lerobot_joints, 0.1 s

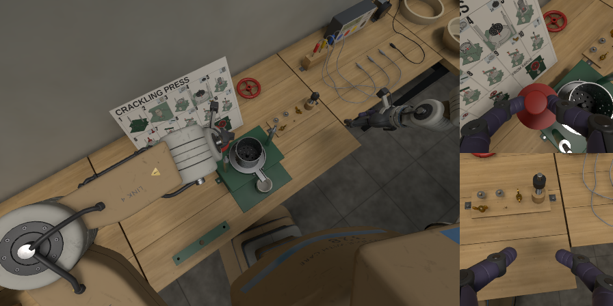R joints 123 71 -122 132 -64 -18 -128, 400 -370 201, 50 5 -87, 10 -100 0, 44, tips 0 -31 146, 0 30 147. L joints 118 25 -103 112 -62 -8 -121, 475 108 283, 50 -26 -83, -48 -88 -1, 19, tips 0 18 145, 0 -18 146. Torso joints 512. Base. Camera 208 169 855, 31 -13 -94, -34 -94 1
{"right_j1.pos": 123.4, "right_j2.pos": 70.7, "right_j3.pos": -122.1, "right_j4.pos": 132.3, "right_j5.pos": -64.0, "right_j6.pos": -17.6, "right_j7.pos": -128.2, "right_grip.pos": 35, "right_thumb_x.pos": 0.0, "right_thumb_y.pos": -30.6, "right_thumb_z.pos": 145.8, "right_index_x.pos": 0.0, "right_index_y.pos": 29.8, "right_index_z.pos": 146.6, "left_j1.pos": 118.0, "left_j2.pos": 25.2, "left_j3.pos": -103.3, "left_j4.pos": 111.6, "left_j5.pos": -62.3, "left_j6.pos": -7.7, "left_j7.pos": -121.0, "left_grip.pos": 15, "left_thumb_x.pos": 0.0, "left_thumb_y.pos": 17.7, "left_thumb_z.pos": 145.3, "left_index_x.pos": 0.0, "left_index_y.pos": -17.7, "left_index_z.pos": 146.3, "t1.pos": 512.3, "forward.pos": 0.0, "left.pos": 0.0, "turn_left.pos": 0.0}

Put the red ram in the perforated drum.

{"right_j1.pos": 123.5, "right_j2.pos": 70.8, "right_j3.pos": -122.0, "right_j4.pos": 132.4, "right_j5.pos": -64.0, "right_j6.pos": -17.5, "right_j7.pos": -128.3, "right_grip.pos": 35, "right_thumb_x.pos": 0.0, "right_thumb_y.pos": -30.4, "right_thumb_z.pos": 145.8, "right_index_x.pos": 0.0, "right_index_y.pos": 30.6, "right_index_z.pos": 146.6, "left_j1.pos": 119.9, "left_j2.pos": 16.4, "left_j3.pos": -100.6, "left_j4.pos": 110.5, "left_j5.pos": -63.2, "left_j6.pos": -5.8, "left_j7.pos": -116.1, "left_grip.pos": 3, "left_thumb_x.pos": 0.0, "left_thumb_y.pos": -6.2, "left_thumb_z.pos": 133.0, "left_index_x.pos": 0.0, "left_index_y.pos": 20.3, "left_index_z.pos": 125.2, "t1.pos": 512.0, "forward.pos": 0.0, "left.pos": 0.0, "turn_left.pos": 0.0}
